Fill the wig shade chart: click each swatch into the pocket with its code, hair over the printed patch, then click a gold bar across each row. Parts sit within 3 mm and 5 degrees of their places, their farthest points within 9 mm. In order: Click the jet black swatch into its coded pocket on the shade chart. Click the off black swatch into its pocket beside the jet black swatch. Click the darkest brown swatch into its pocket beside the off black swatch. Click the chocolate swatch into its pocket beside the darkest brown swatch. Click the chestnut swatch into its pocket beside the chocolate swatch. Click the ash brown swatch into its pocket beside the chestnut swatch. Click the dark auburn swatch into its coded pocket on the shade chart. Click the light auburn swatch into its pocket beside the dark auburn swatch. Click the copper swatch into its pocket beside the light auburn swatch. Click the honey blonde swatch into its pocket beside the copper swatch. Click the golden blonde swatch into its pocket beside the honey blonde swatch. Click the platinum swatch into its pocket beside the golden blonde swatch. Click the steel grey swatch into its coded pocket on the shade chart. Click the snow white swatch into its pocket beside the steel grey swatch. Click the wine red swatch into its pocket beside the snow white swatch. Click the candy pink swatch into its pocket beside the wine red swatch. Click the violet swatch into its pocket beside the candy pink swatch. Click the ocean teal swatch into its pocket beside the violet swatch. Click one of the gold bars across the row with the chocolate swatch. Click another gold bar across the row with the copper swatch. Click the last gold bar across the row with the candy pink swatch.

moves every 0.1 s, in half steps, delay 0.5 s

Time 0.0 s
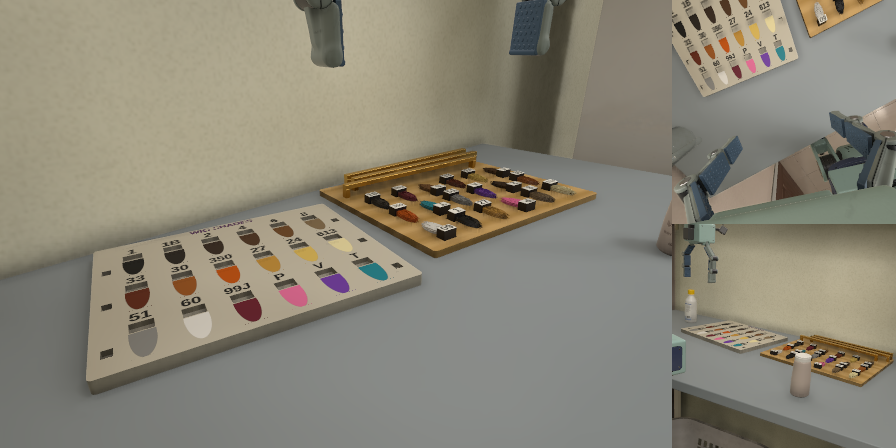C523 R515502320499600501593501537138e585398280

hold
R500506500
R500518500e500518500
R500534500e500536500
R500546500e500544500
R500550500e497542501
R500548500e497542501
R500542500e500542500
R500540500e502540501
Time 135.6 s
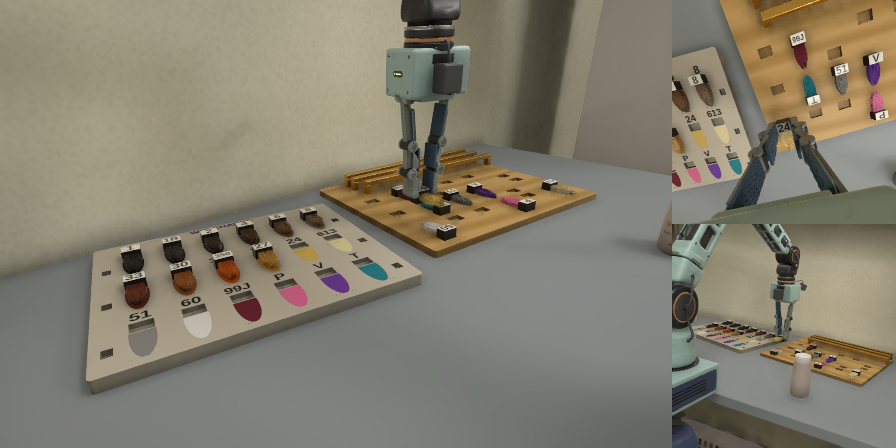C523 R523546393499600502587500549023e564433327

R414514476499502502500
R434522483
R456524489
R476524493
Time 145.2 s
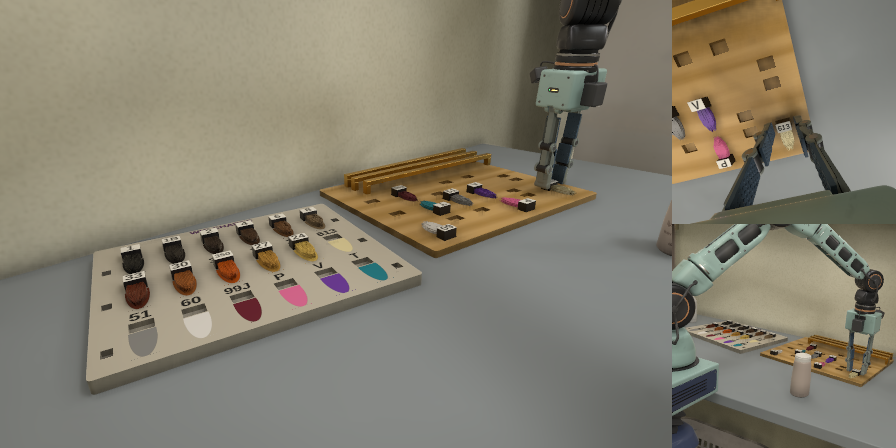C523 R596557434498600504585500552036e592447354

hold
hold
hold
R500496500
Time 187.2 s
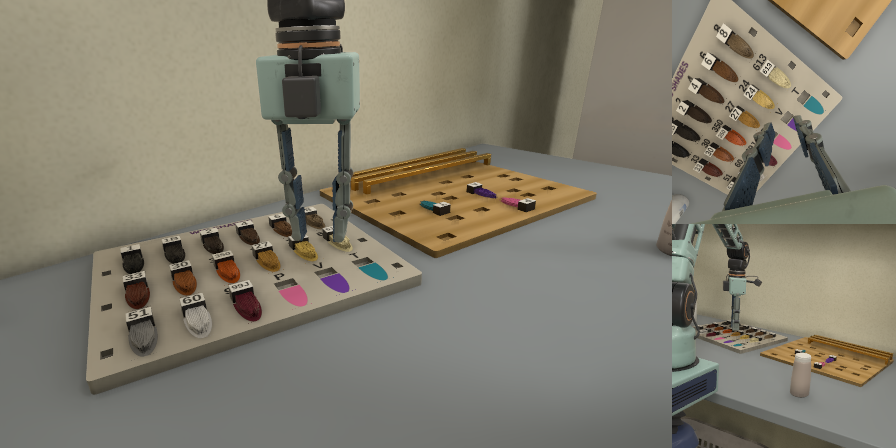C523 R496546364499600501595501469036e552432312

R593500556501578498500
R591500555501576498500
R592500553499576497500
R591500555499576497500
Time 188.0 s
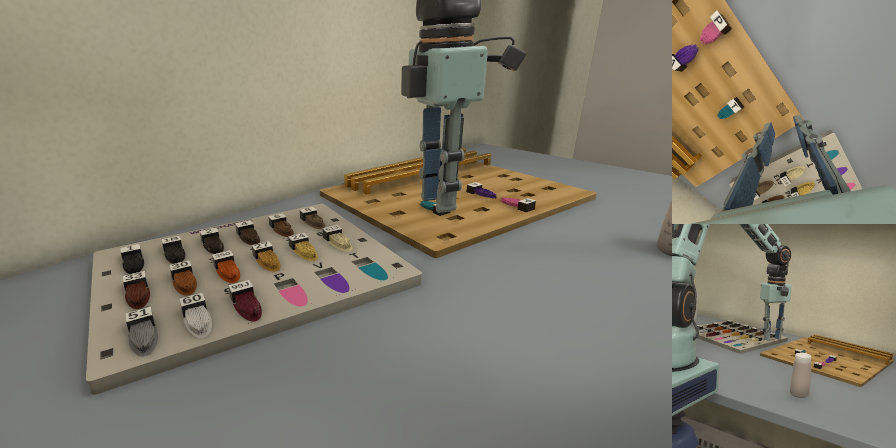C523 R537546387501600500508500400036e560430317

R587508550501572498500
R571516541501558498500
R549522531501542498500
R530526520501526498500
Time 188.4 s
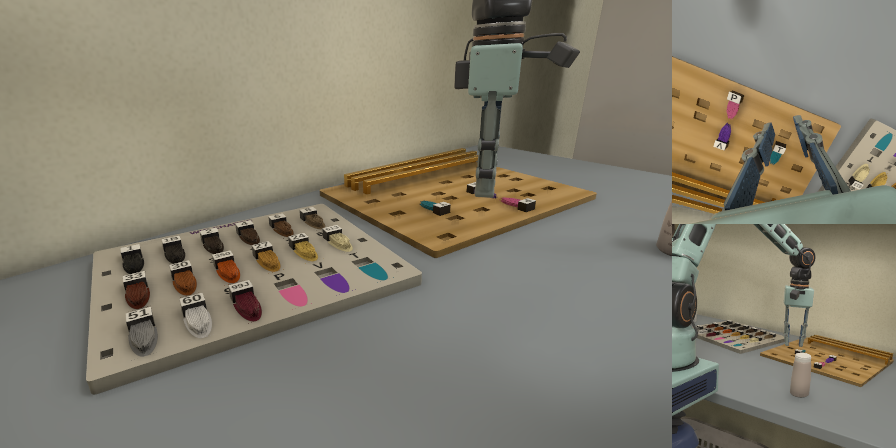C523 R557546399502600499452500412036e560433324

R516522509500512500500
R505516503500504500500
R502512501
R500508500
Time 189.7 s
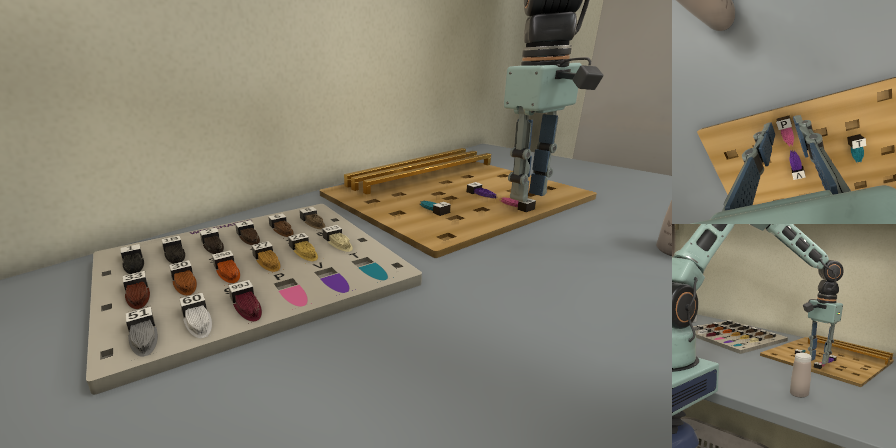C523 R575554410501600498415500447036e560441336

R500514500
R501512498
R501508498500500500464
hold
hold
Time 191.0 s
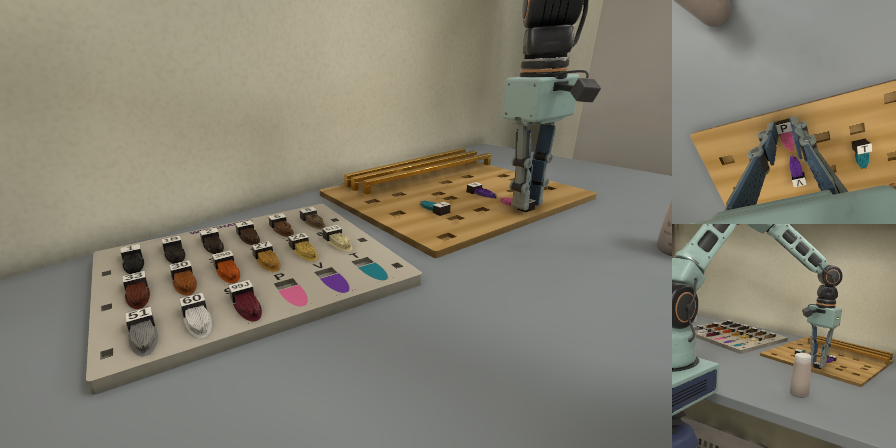C523 R575558409501600498415500447023e559442338

R471462483500472500500
R453472473500456500500
R433484459500436500500
R416492449500422500500
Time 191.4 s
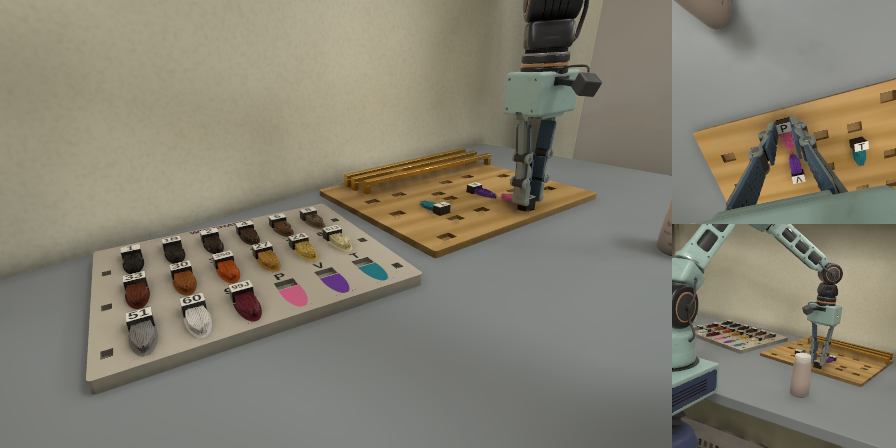C523 R574554409501600498415500447023e560440335

R409496445499416502500
R406498446499414502500
R411500446499414502500
R409500445499416502500
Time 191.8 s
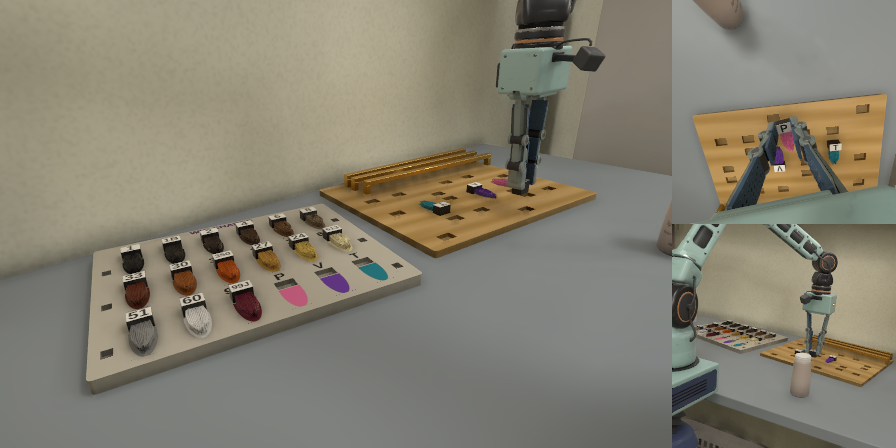C523 R566547405502600499432500427023e561435328

R411500446499416502500
R409500445499414502500
R409500445499416502500
R409500445499414502500
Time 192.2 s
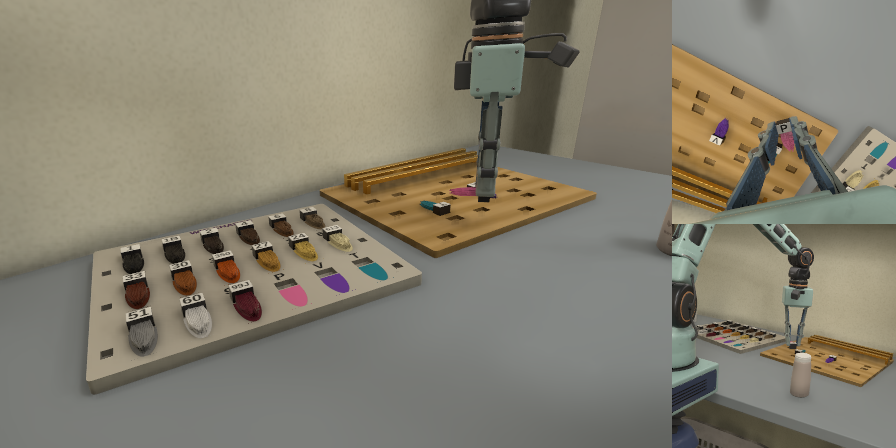C523 R547546393502600500489501401023e561430319

R409502445497414501500
R411502446496416502500
R409500445498414503500
R411500446499416502500
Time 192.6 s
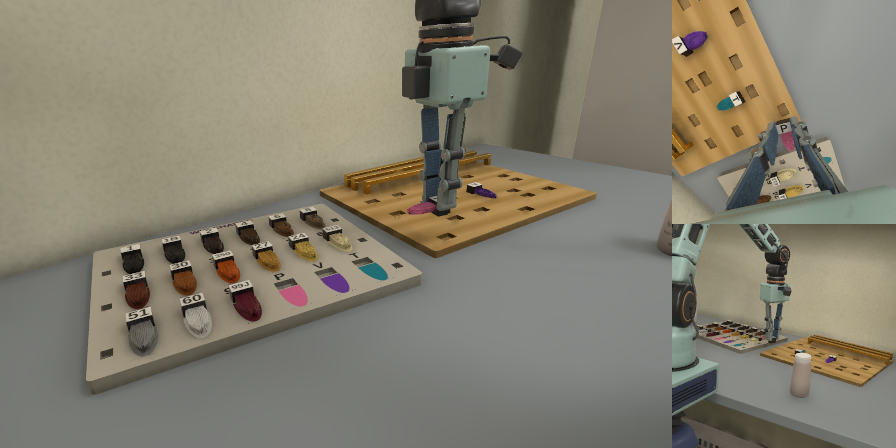C523 R527546381502600502552501414023e560429314

R409502445499414502500
R413508447499418502500
R428514456499432502500
R444520465499446502500
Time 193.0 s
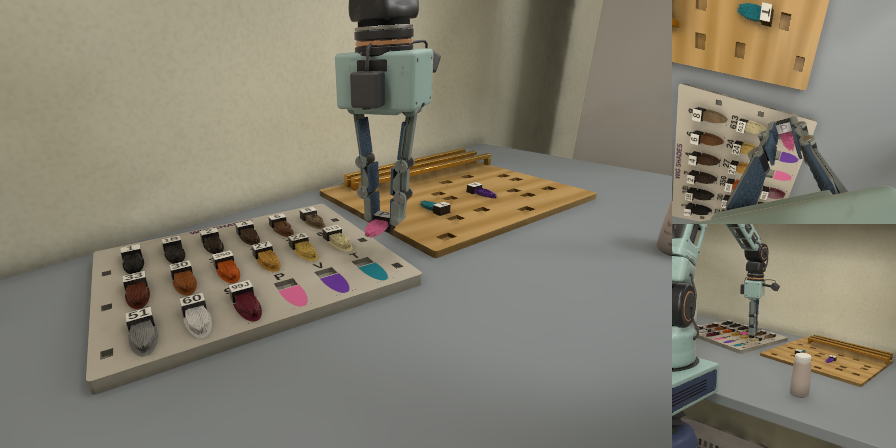C523 R507546369500600501593500463023e556431313

R464526479499464502500
R479526488499480502500
R491520495
R498514499
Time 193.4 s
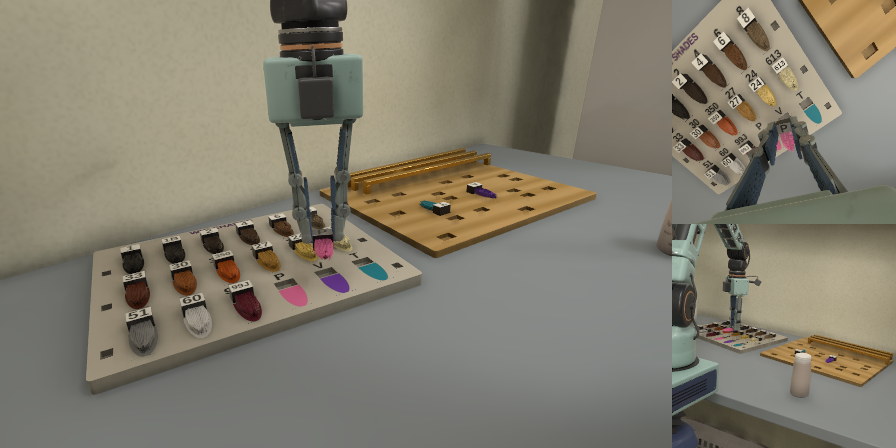C523 R488547358500600501597500524023e550435314

R502508501
R500504500
hold
hold
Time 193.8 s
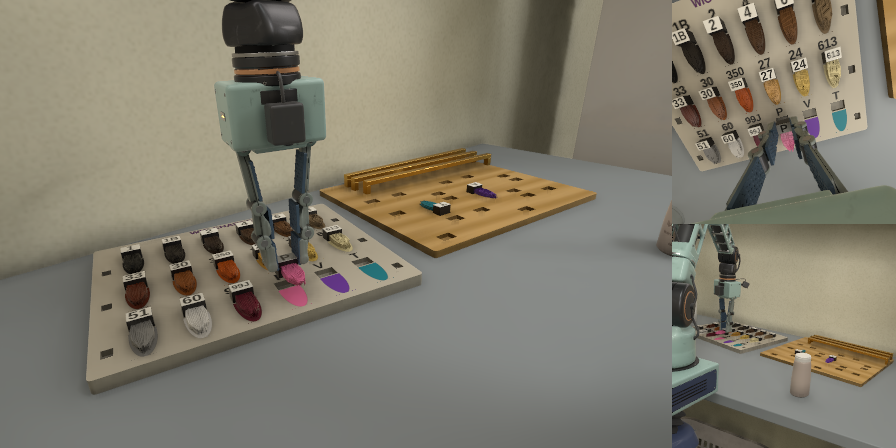C523 R481553353499600500589501546023e546438315

hold
hold
hold
R502500501
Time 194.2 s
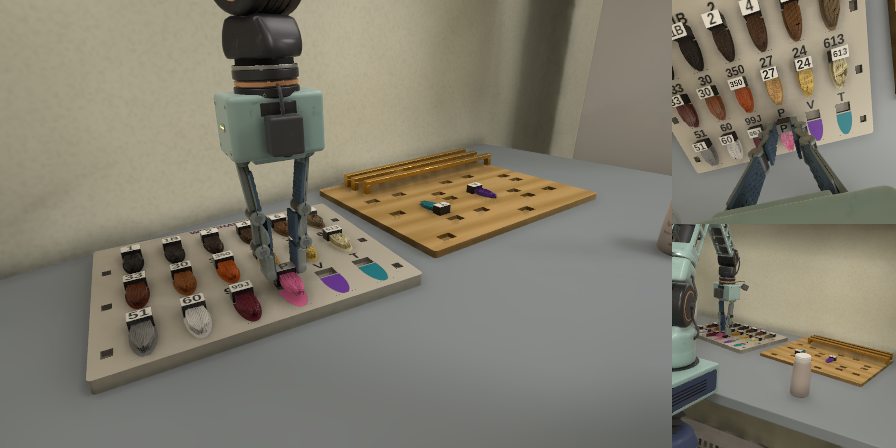C523 R481554353499600500589501546023e546438315

R502502501501500498500
hold
R500504500
R500512500
R500518500
R503514499
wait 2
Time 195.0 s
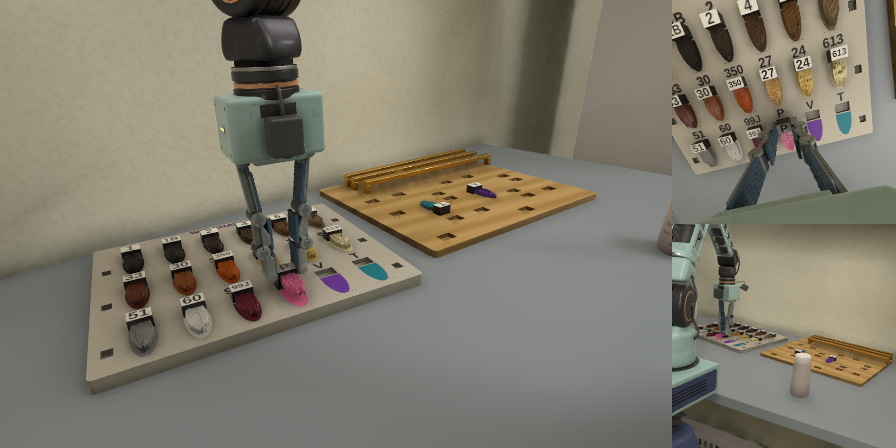C523 R481554354500600501589500546023e545439315

R500520500
R501534498
R501540498
R503544499
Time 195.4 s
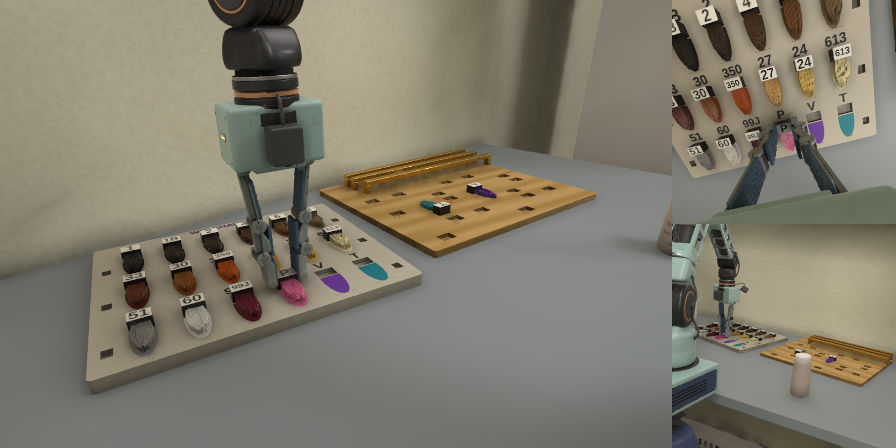C523 R481556354499600501589500546023e545439316

R503532499
R501522498
R500510500
R500502500
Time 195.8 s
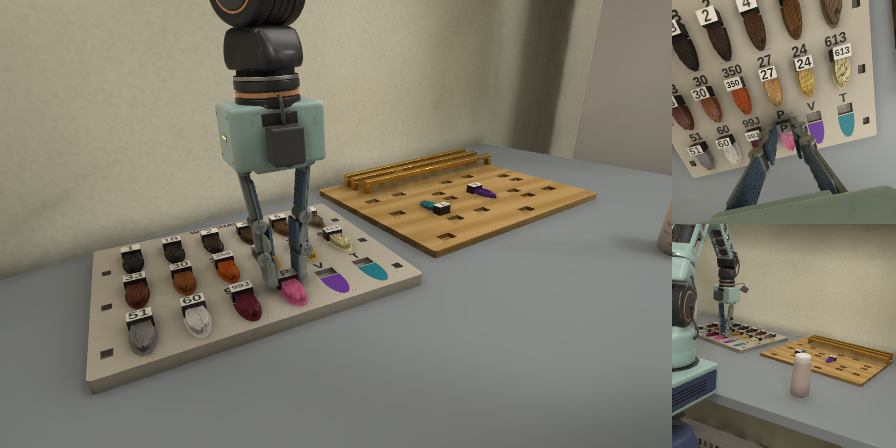C523 R481557354499600501589501546023e544440316

R500500500
hold
hold
R500498500
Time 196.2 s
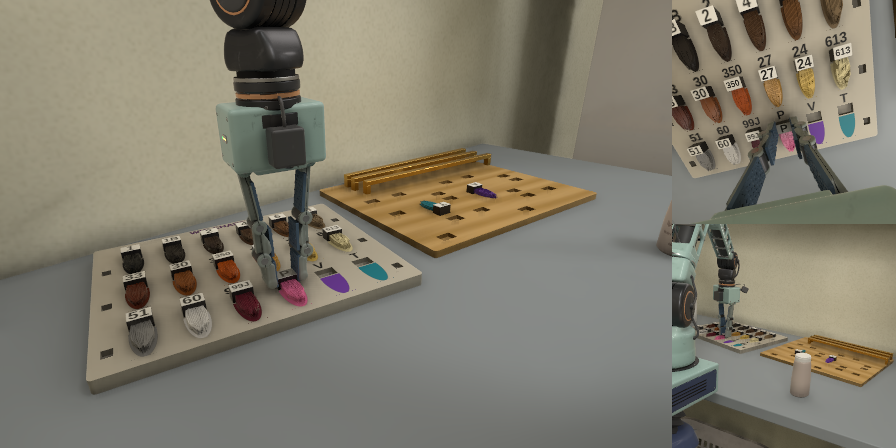C523 R481557354499600501589501546023e545439316

R500496500
hold
hold
R500500500
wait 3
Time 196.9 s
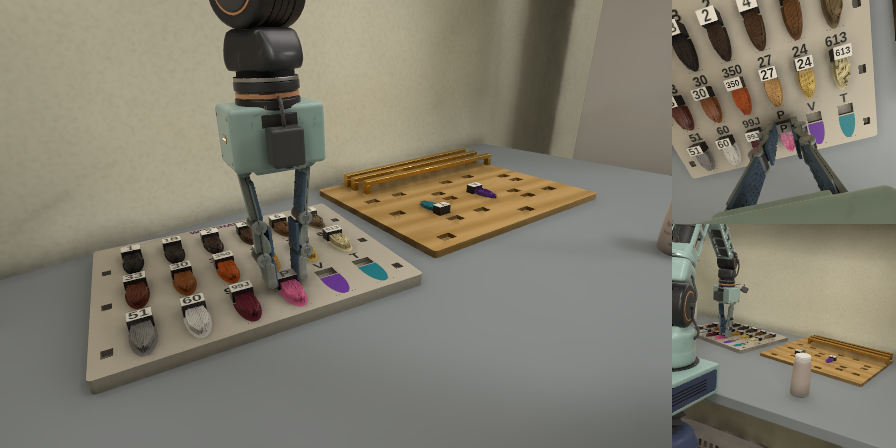C523 R481557354499600501589500546023e545439316

R500500500500500500513
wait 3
R500496500
R500484500
R502472501
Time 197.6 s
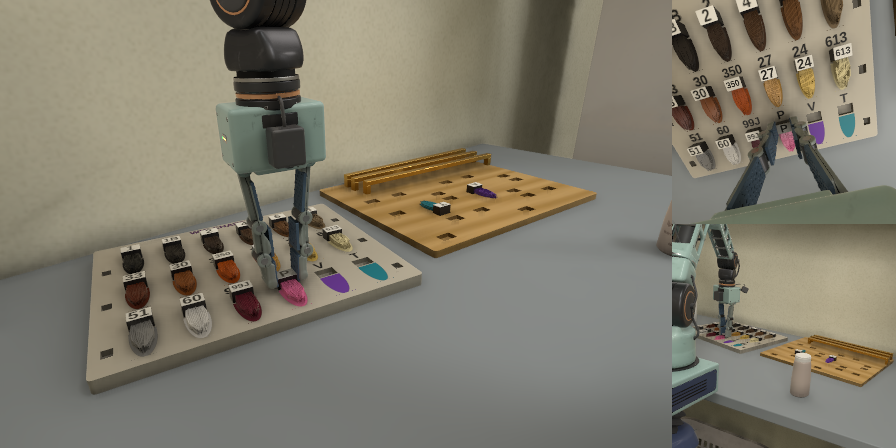C523 R481557354498600501589501546030e545439316

R508466507
R516466516
R529472530498498499500
R546478545
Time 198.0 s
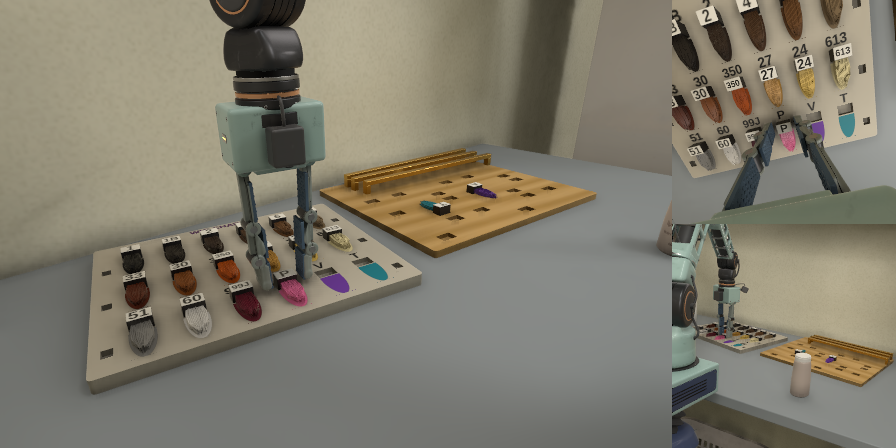C523 R481556354499600501589501546036e545439315

R562488561500498500500
R574494572
R576498576502498501500
R576500576
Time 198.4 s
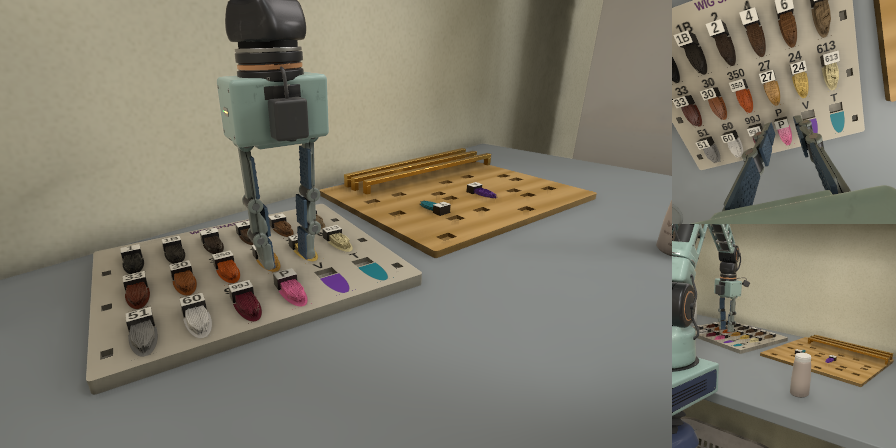C523 R483549356499600501589501546036e549436316

R576500576501498498500
R576502576501498498500
R577502579
R577500579502498501500
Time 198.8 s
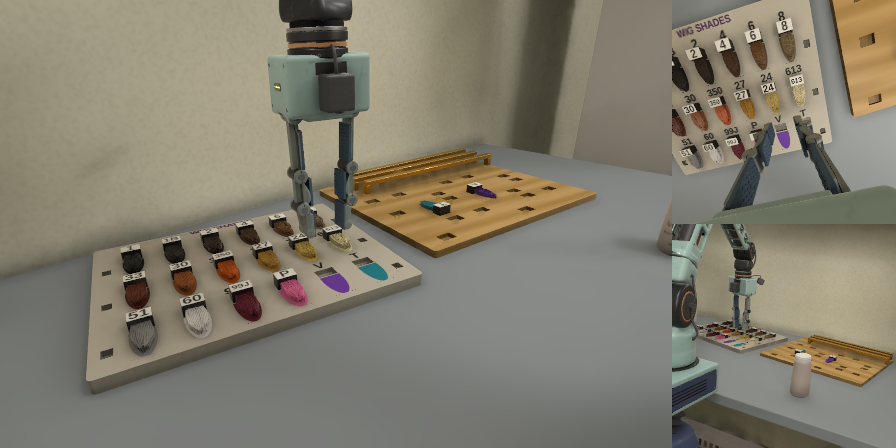C523 R497546370499600501588501547036e557433320

R576498576502496501500
R576500576
R575502575
R575500578503498499500
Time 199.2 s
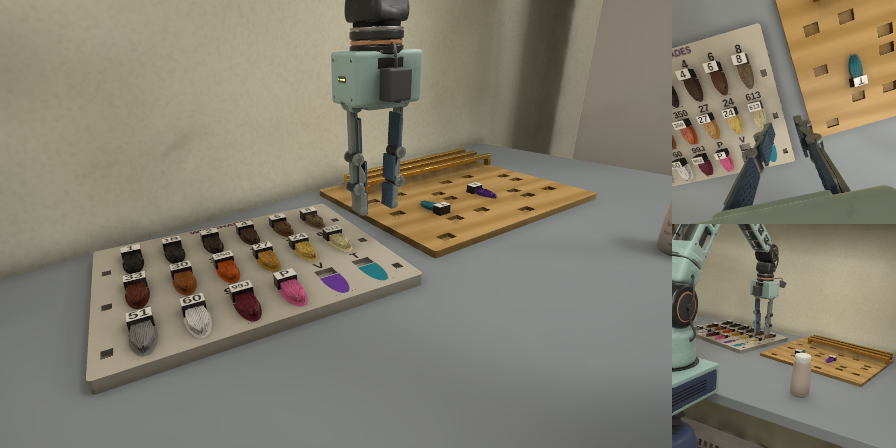C523 R514546387499600502587500549036e563433327

R575500578
R576502576502498501500
R576504576502498501500
R572508571
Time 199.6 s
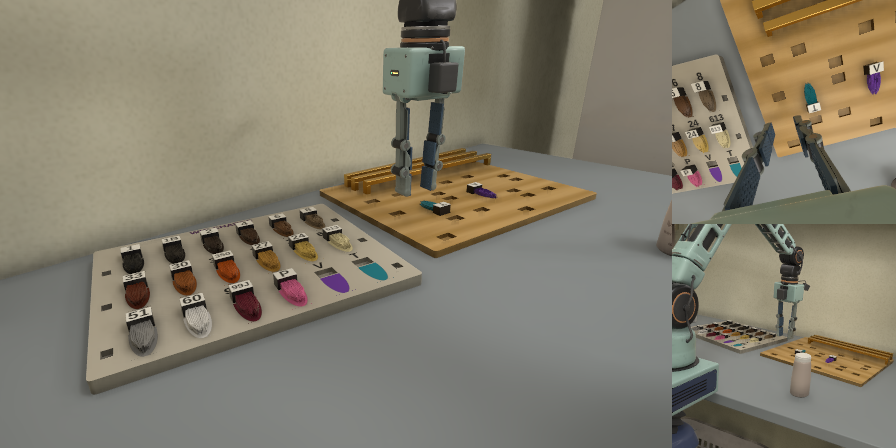C523 R531546403498600502586501550036e569436335

R558516559503498499500
R542522543
R526524527
R513522514
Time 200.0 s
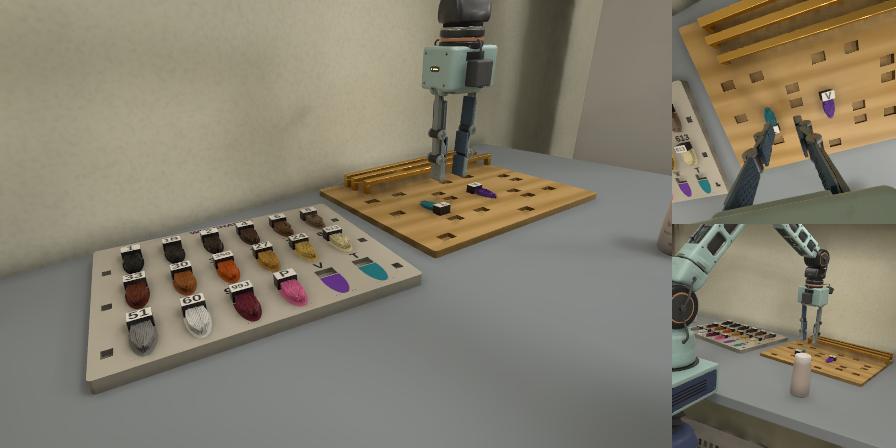C523 R550547422498600503585500552036e575440344

R504518505
R500510500
R498506499
hold
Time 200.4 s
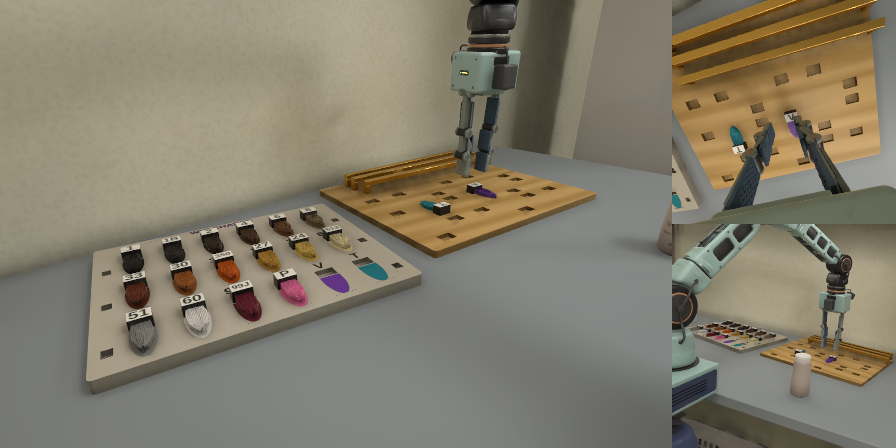C523 R559550432498600504585500553036e578446351

hold
hold
hold
hold
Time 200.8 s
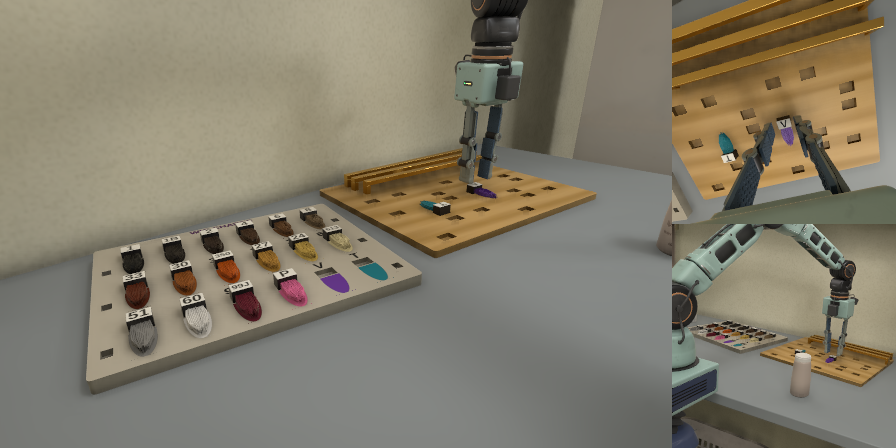C523 R560553433498600504585500553036e578447352

hold
R500506500
R502512501
R502516501
R502516501
R500512500
R500506500
hold
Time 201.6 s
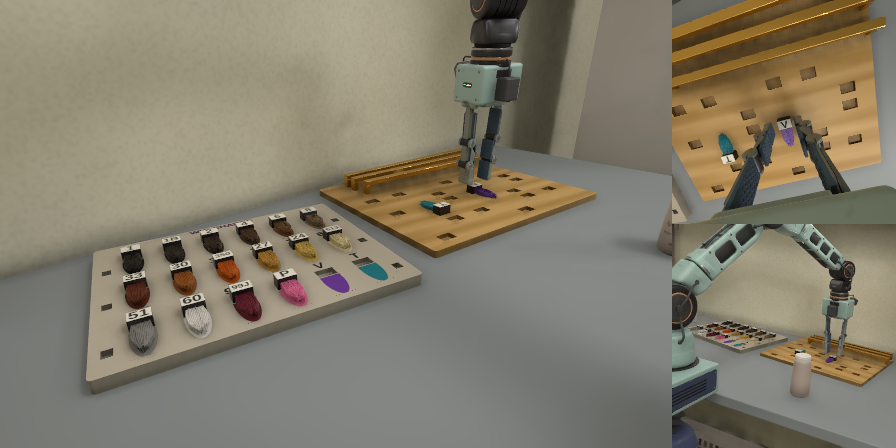C523 R560554433498600504585499553036e578448353

R500502500500500500464
hold
hold
hold
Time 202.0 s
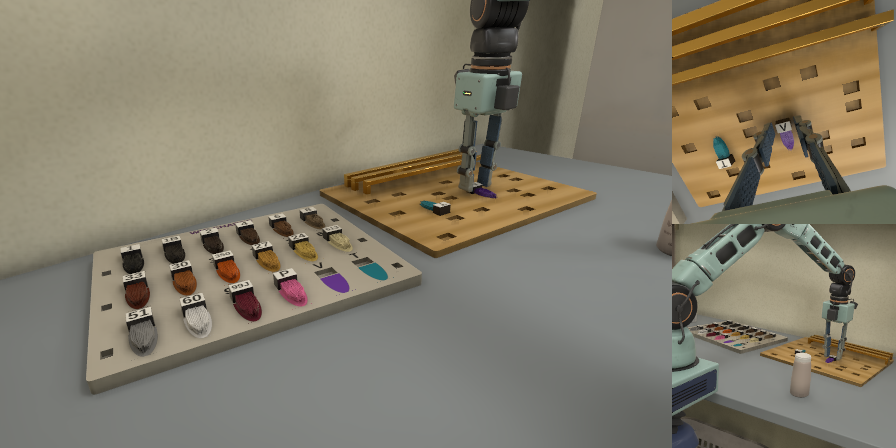C523 R560557433498600504585499553036e578449353

hold
hold
R500496500
R500486500
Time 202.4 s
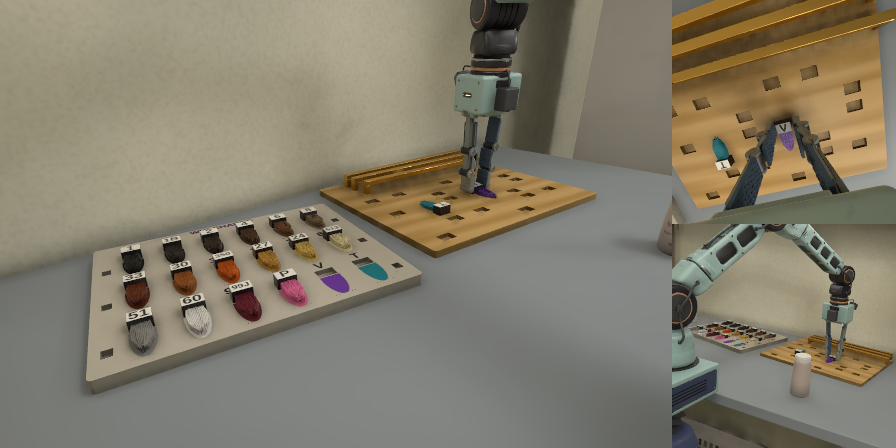C523 R560558433498600504585499553024e578449354

R498476499
R494466494
R489462487
R478464474
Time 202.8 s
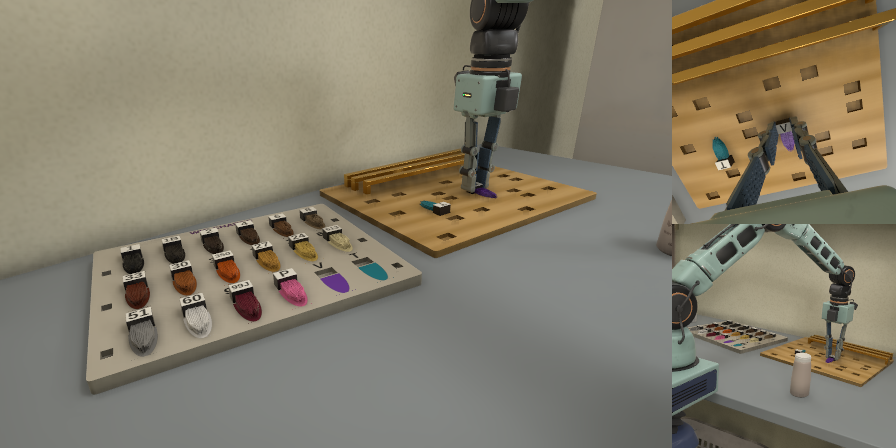C523 R560557433498600504585499553023e578449353

R464472459498500499500
R443484442498502499500
R431492428
R427496421498502499500
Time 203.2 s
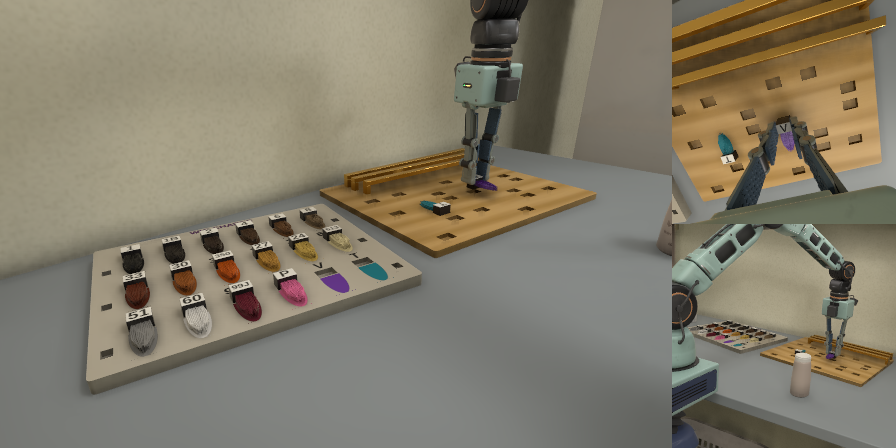C523 R559552432498600504585499553023e578445351

R427498419497502501500
R428500420497502501500
R427500419497502501500
R426500420498504499500
